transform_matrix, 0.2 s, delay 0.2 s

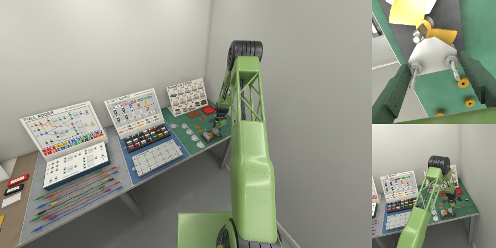R 850 -94 56, 0 0 -100, 88 47 0, 76. Base. Head -1 44. Camera 22 193 919, 72 -1 -69, -2 -100 0
matrix: -0.466 0.885 0.004 0.850 0.885 0.466 -0.003 -0.094 -0.004 0.002 -1.000 0.056; gripper: 0.076
base: 0.000 0.000 0.000
head: -0.020 0.760

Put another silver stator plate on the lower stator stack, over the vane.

matrix: -0.467 0.884 0.004 0.851 0.884 0.467 -0.003 -0.092 -0.004 0.002 -1.000 0.108
head: -0.023 0.760
